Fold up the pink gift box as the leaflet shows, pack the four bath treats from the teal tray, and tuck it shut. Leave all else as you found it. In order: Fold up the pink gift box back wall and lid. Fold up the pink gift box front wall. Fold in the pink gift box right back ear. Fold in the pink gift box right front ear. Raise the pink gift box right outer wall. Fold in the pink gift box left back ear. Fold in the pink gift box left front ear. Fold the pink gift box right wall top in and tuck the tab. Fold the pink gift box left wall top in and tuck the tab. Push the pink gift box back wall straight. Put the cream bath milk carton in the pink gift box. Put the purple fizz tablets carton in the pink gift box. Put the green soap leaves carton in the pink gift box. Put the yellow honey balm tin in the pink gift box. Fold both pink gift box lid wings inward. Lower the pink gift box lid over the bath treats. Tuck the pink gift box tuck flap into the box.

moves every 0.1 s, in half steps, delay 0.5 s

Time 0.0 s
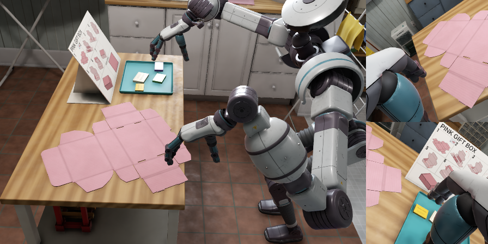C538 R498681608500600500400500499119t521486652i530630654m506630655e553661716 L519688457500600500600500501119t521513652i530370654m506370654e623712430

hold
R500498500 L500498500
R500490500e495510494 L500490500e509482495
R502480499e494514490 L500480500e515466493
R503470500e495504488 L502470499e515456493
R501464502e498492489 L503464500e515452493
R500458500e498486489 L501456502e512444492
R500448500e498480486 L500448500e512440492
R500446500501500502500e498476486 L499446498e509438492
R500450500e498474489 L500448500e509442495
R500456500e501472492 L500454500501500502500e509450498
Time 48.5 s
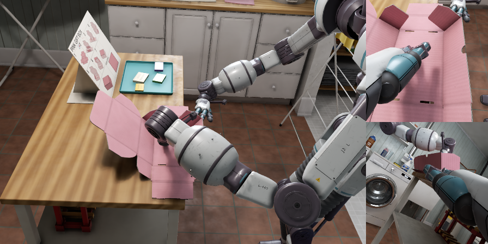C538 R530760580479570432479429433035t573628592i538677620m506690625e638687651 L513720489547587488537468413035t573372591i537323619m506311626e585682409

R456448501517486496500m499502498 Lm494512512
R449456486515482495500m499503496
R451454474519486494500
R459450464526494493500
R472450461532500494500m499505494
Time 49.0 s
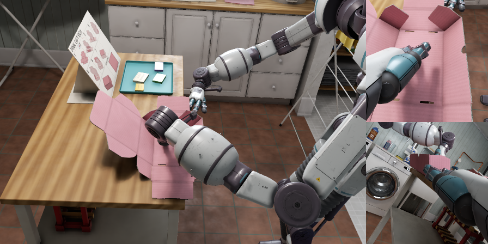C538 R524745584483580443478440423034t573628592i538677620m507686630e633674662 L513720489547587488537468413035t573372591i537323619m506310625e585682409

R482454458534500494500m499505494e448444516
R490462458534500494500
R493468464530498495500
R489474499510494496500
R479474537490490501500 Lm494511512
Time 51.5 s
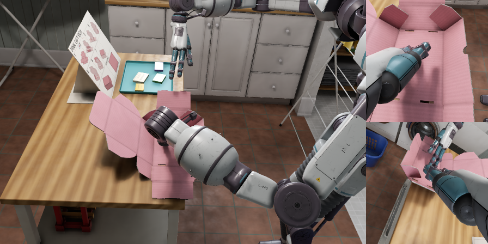C538 R508683601502599514484514402035t573628592i538677620m506690626e605634674 L513720489547587488537468413035t573372591i537323619m506310625e585682409

Rt518427546i487468526m500390512
Rt479398556i489460526m502382466
Rt432394540i492471515m503421443
Ri496483507
Rt456467502
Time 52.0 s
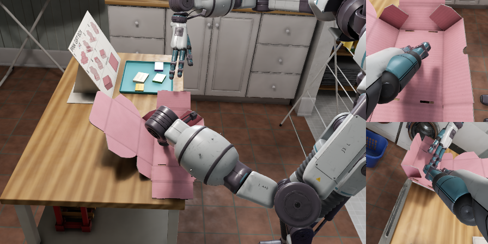C538 R508683601502599514484514402035t579624595i536674623m506683632e605634674 L513720489547587488537468413035t573372591i537323619m506310625e585682409

Rt483485496m500499493
Rt490493498m500500495
hold
Rt497498499
hold
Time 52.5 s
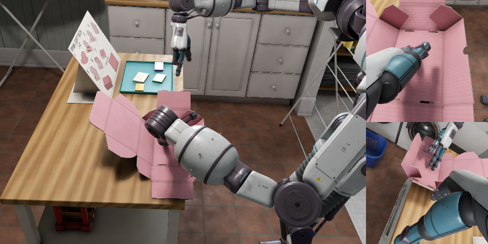C538 R508683601502599514484514402074t535496655i522627654m508555599e605634674 L513720489547587488537468413035t573372591i537323619m506310626e585682409

hold
hold
Lm493512512
hold
hold
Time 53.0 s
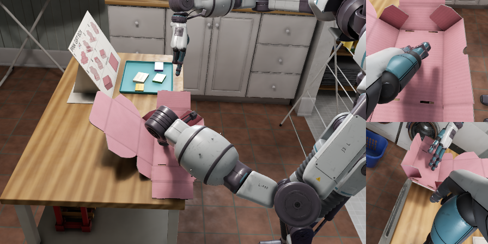C538 R508683601502599513484514402083t521487652i522625654m508554593e605634674 L513720489547587488537468413035t573372591i537323619m506310626e585682409

Rt500507502i500498501 L503502503
Rt500511502i500494501 L501484507
Rt500513501i500491500 L500464506
Rt500512500i500490500 L500448497489502494500m498509508
Rt500510500i500491500 L506436473497504503500m503497497
Rt500510500i500490500 L513434441502508511500m506491492
Rt500511500i500489500 L517444416506512519500m505489490
Rt500511500i500490500 L512454404507516520500m503493492
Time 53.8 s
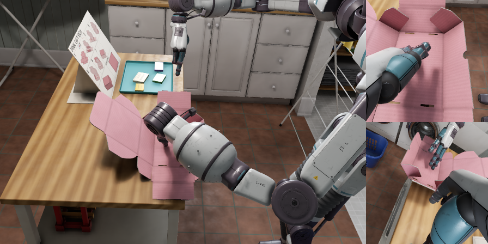C538 R508684601502599513484514402069t521497654i522619655m508554593e605634674 L513716490550586485536464414030t573372591i537323619m500320636e582680410

Rt500510500i500490500 L503470397507518520500
Rt500510500i500490500 L489484396508518522500
Rt500509500i500490500 L473500402509522519500
R499502496t500508500i500495500 L458510406506526519500
R497500469497498500500t500502500i500496500 L448518410504526517500
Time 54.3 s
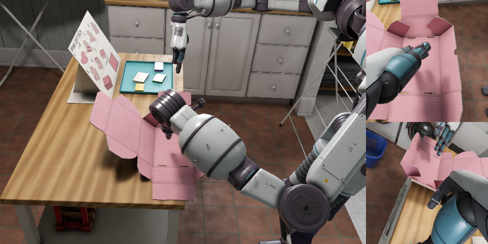C538 R508683601502599513484514402045t521513653i522603655m508554593e605634674 L515700474536592483532471410035t573372591i537323619m506312628e588673396

R496498440494494500500t500502500 L442522412504526517500
R494496426493492501500t500502499i500494499m500500499e468516478 L441522414504528517500
R494494423493494501500t500501500i500499500m500501500e466514476 L443518419503526519500
R495494425493494501500m500501500 L464510452501516513500
R495496427493494501500m500500501 L490506485
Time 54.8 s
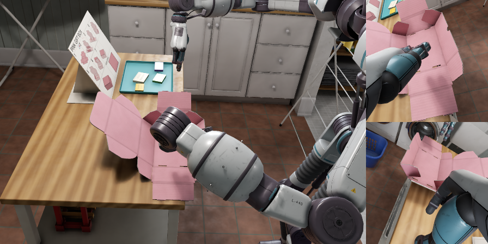C538 R508683598502599513484513402027t521525653i522592655m508554593e603635673 L506699448514598485517482403035t573372591i537323619m506311626e596667383

R495496427492494499500
R494496426490494501500
R496500422493494501500 L500502500500500500500
R497508418493494501500
R498518412496494501500e462522459
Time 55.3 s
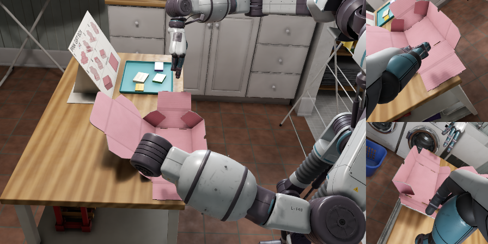C538 R506681578501600507491507401026t521526653i522590655m508555593e594640666 L494703432500599487501487401035t573372591i537323619m506311626e594664382

R498528412497494500500e459524456
R499532411
R501540409498496501500
R499542411498494501500
R500548418
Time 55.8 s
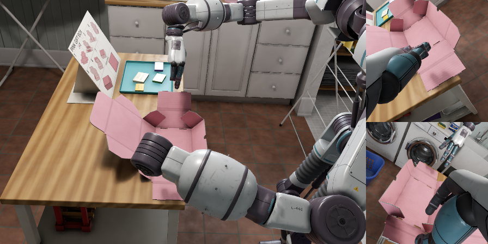C538 R505683556500600501496501400026t521526653i522590655m508554593e584646656 L495703433500599486501486401035t573372591i537323619m506311626e595664382

R502562438 L500502500
R501576459
R502586475500498503500e506532479
R501588483
R501576489
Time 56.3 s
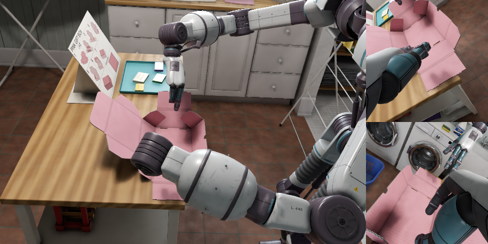C538 R505693532501600500501500400026t521526653i522590655m508554593e574655641 L495703433500599486501486401035t573372591i537323619m506311626e594664382

R503566495
R502550499
R501544502
R500534500
R500528500
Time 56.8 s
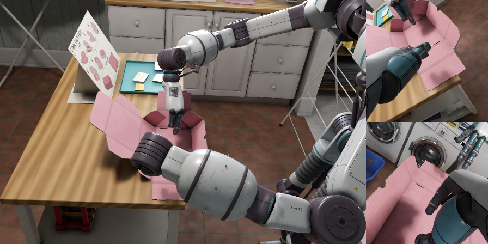C538 R505715525500600500502500400026t521526653i522590655m508554593e575664635 L494703433500599486501486401035t573372591i537323619m506311626e594664382

R500518500
R501518502t500501500
hold
hold
Ri499502500
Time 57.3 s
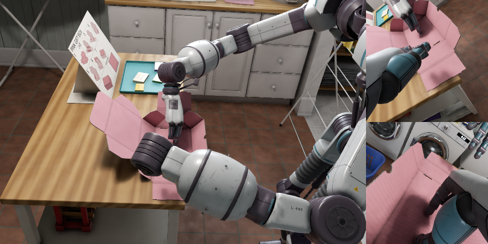C538 R505724524500600499502499400026t522526653i522589655m508554593e577668633 L495702433500599486501486401035t573372591i537323619m506311626e594664382

hold
L494498500
L493496498
Rt500502500
hold
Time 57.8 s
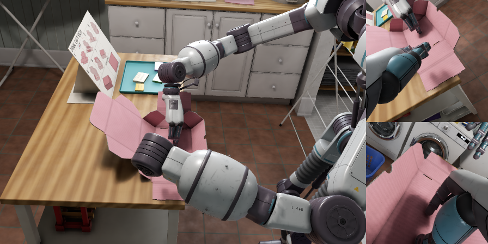C538 R505724524499600500502500400026t521526653i522589654m508554593e577668633 L495703433500599486501486401035t573372591i537323619m506311626e594665382

Ri499502501
hold
Ri499503501 L483510499
Rt501502499i499503500 L454538492
L428562491
Rt501502500 L418570491
L423568500
Ri500500501 L436568524
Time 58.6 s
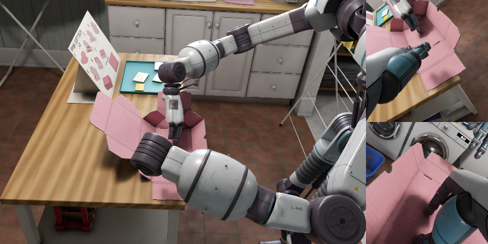C538 R505724524499600499502499400025t521526653i522589655m508554593e577668633 L494703432500599486501486401035t573372591i537323619m506311626e593664382

Rt501505500i501495500m500500497 L451564545
Rt501508499i501493499m500499496 L468554557
Rt500507499i500496499 L488532553
Rt500505499i500497499m500500496 L519498537
Rt500503500i500499500m500500496 L539472524m500500501
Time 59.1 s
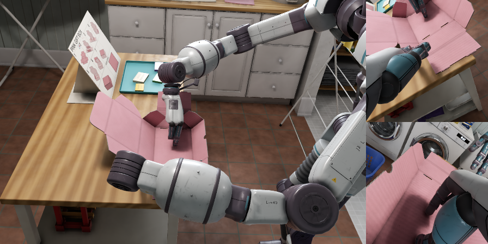C538 R505724524499600500502500400026t521526653i522589654m508554593e577668633 L476719431501599487501487401035t573372591i537323619m506311626e579666397

Rt500502500i500500501 L547466520m501500500
Rt500501500i500501501m500501499 L545468527
Rm500501501 L540470537
Rm500501502 L534474545i501499499m500499500
Rt500501500i500503500m500500503 L526482551
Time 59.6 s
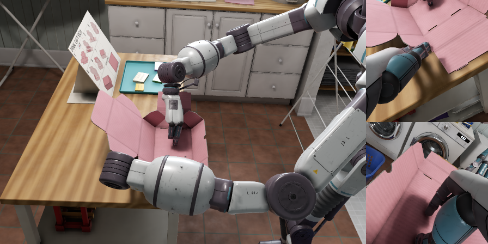C538 R505724524500600500502500400023t522527653i522587654m509554588e577668633 L474726443500599486502486401035t573372591i537323620m506311626e579670401

Rm500500503 L519492558i501498498
L514506568502498499500i500500499m502492491
R500518500499500498500m500500502 L505520570500498497500i500501500m504489486
Rt498506499i499503501 L491532563500500497500m505490487
Rt499508499i500501501m500500499 L483526536m506491488
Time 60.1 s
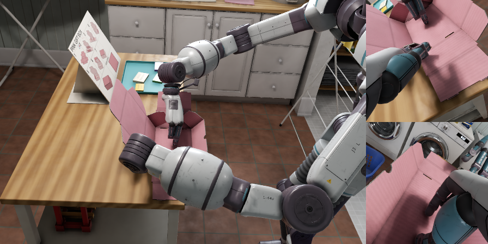C538 R505724524499600500501500400024t522526653i523586654m509555587e577668633 L485717452499599485502485401033t573372591i537323620m505314630e585672397

Rt499510499i500498500m500500497 L489500469500506500500m503495493
Rt499510499m500500496 L506478418500508500500m501496493
Rt499508499i500498500m500500496 L528482399m499497495
Rt499507499i500499500m500500496 L546498404m498499498
Rt499505499i500501500 L555502410m498500499
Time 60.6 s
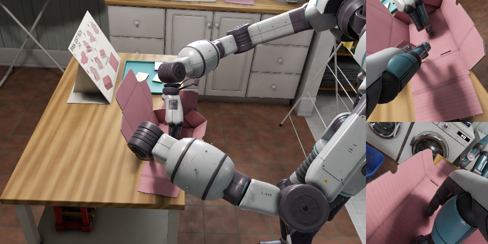C538 R505724525500600500501500400027t523522653i523586654m509554590e577668633 L487721468501599487505487401034t573372591i538323619m507312628e583677404

Rt499504500i499503501m500501500 L562502419m499500499
Rt499503500m500500502 L576502434m499500499
Rt499502500i499503501m500500503 L589504450m500499499
Rm500499504 L596504467m500499498e585478437
L601506479m500499498
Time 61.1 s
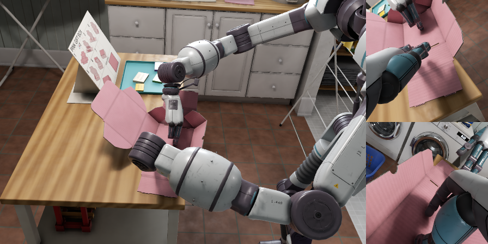C538 R505724524500600500501500400024t522525653i523584654m509554585e577668633 L493718447500599487501487401034t573372591i538323619m507312628e594673389

Ri499504501m500500503 L601510489m500498497
Rt499501500 L592518502m500498497
R502518499m500501502 L571536533m500492491
L543542553m500493491
L508530552
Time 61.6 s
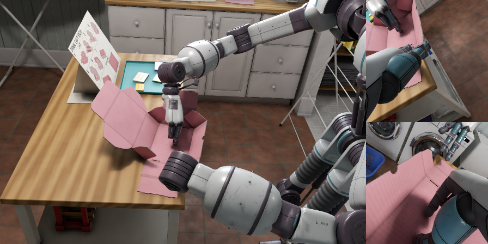C538 R505724525500600500501500400023t522526653i523585654m509554588e577668633 L516718433499599486501486401032t573372591i538323619m506316633e617668371

Rm500500501 L476508539502502499500
L456492525500504500500m500500499
L445480519500506500500
L442478519499510498500m500500499
L442478524497512500500m500494492
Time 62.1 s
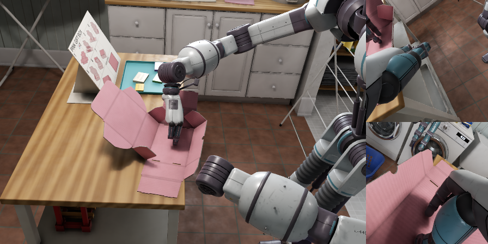C538 R505724525500600500501500400024t522526653i523585654m509555590e577668633 L535725439500599486501486401033t573372591i538323619m506314630e628668368

L444478530496514501500m499492490
L454482529496512501500m499491489
L475492517497506500500m499493490
L491498505m499493490
Lm498493489
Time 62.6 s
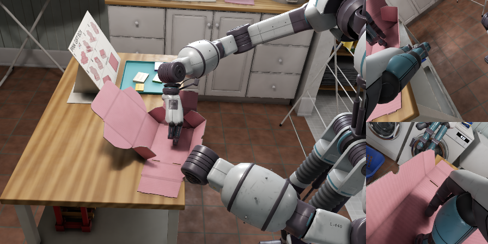C538 R505724524500600500501500400024t522525653i523584654m509554591e577668633 L523721446499599486495486401031t573372591i538323619m507318635e613672377

Lm497493489
L491500508500502500500m497495491
L475496527497510500500m497498495
L461492544496518501500m497499497
L458492555493522501500m496498496
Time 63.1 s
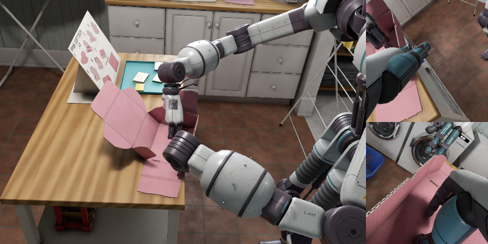C538 R505724524500600500501500400024t522525653i523584654m509554591e577668633 L516718450498599483488483402034t573372591i538323619m508313630e606673381

L463496561493522501500m493496496
L470502566494522502500m492494494
L480508565494520502500m492497498
L490518564496520501500m491498498
L497520542500510500500m490499499
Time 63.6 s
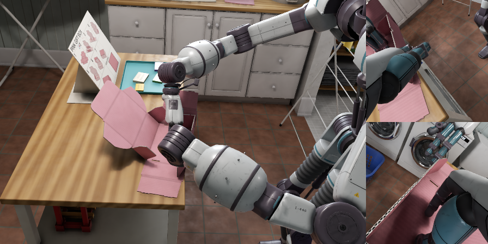C538 R505724524500600500501500400024t522525653i523584654m509554591e577668633 L511716456495598481477480405034t573372591i538323619m511313625e596673388

L507508483505486496500m490500500
L515496432509466495500m491500501
L518492408512460495500m494501502
L517498403515460495500m495502503
L515508402517462496500m497501502
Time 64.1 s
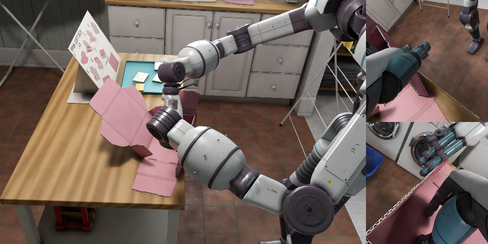C538 R505724525499600499501499400025t521524653i522586654m509554591e577668633 L506718472489597479456476413037t573372591i538323619m508307620e586675399

L515514405519464494500m498502503
L516514415519464494500m499503505
L518512432518466493500m500505507
L520506456515466487500m501505506
L520498474512468484500m502506506
